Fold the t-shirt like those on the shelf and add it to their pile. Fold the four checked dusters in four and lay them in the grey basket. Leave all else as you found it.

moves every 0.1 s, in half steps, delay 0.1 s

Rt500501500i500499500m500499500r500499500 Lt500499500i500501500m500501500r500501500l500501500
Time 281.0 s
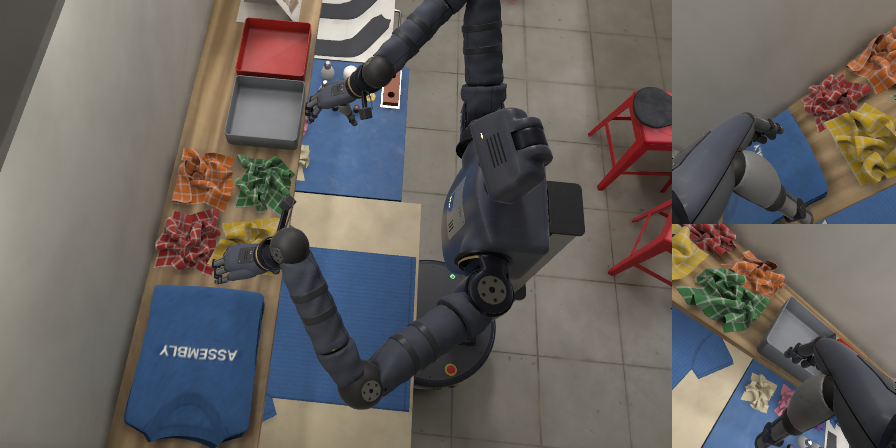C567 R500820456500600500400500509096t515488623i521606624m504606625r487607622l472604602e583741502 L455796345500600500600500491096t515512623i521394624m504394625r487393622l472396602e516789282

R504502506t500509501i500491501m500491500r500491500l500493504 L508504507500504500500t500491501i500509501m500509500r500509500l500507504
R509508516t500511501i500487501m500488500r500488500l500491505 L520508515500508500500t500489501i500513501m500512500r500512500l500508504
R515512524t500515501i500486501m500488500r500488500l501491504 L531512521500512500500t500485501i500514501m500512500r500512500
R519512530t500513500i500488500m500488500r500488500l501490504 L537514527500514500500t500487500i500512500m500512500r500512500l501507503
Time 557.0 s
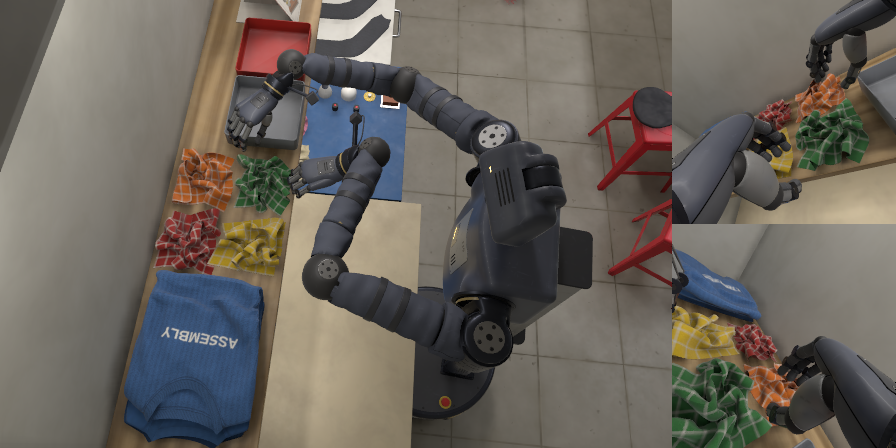C567 R448816436474590466436457436038t515521624i521573625m504574625r487573621l473575610e549808476 L485816408473596506595526516038t515480624i521427625m504427625r488427622l473425609e498772333

hold
hold
hold
R506502500500504500500t500492500i500508500m500508500r500508500l500508500 L498502495499504502500t500508500i500493500m500493500r500492500l500493500
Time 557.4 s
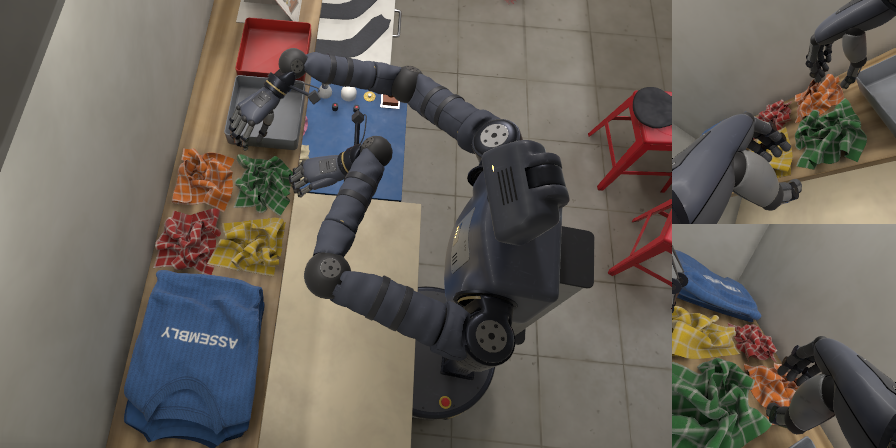C567 R449816437473590466436457437038t515521624i521573625m504574625r487573621l473575610e549808476 L486816409473596506595526516038t515480624i521427625m504427625r488427622l473425609e498772333

R517502499499508502500t500491500r500509500 L499502491497508503500t500515500i500485500m500485500r500486500l500487500
R523502500499510504500i500507500m500507500l500508499 L501502490497510503500r500486500
R527504501499512504500 L499504489496512505500r500491499
R527504501499514502500 L496504486496514505500
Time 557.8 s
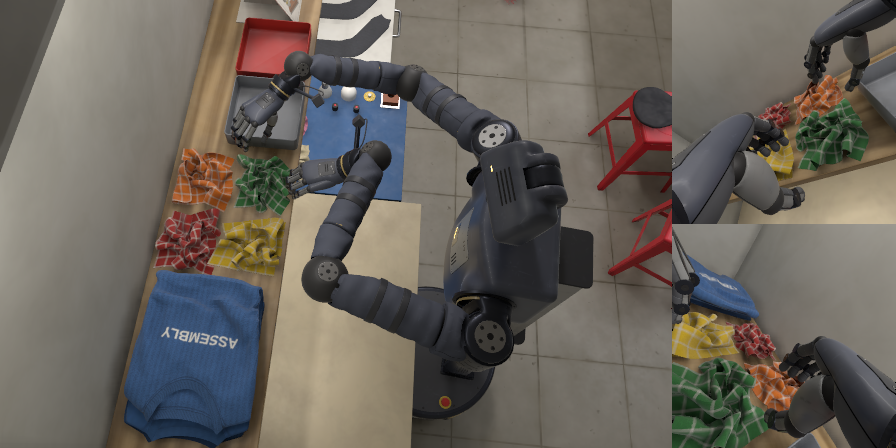C567 R451816437470590467433456440053t515513624i521581625m504581625r487581621l473583610e554809479 L485816407471596506595528511062t515491624i521415626m504414626r488415622l472413609e498772331

R528504499499514502500 L495504484498514506500l500499500
R530506498499514504500 L493506483497516508500
R532506498499516504500 L495506484496516507500l500498500
R534506499499516504500 L498506482496516507500
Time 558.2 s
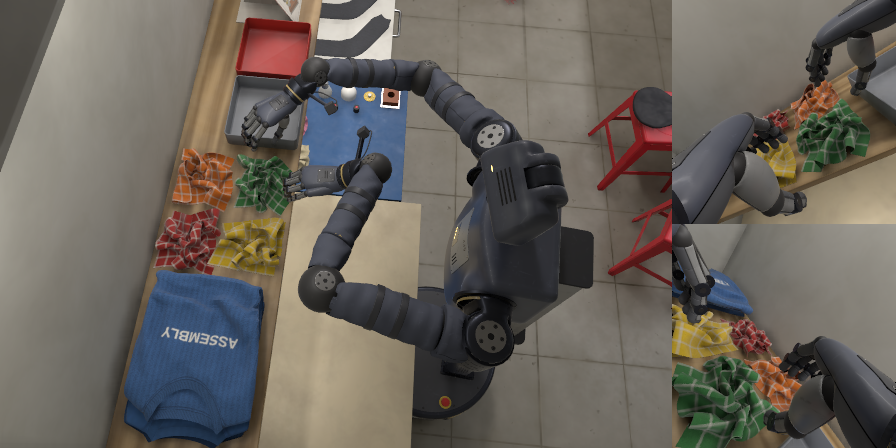C567 R457817437465589470428454448055t515512624i521581625m504582625r487582621l473585609e563810484 L484817404467594507594533499068t515495624i521412625m504412625r487411621l472411609e496771325

R534508499499516504500 L499506485497516508500
R532506500499516504500 L497508484497516508500
R530508500501516504500 L495508484497518508500
R528510499501516503500 L493508485498516506500e496492469
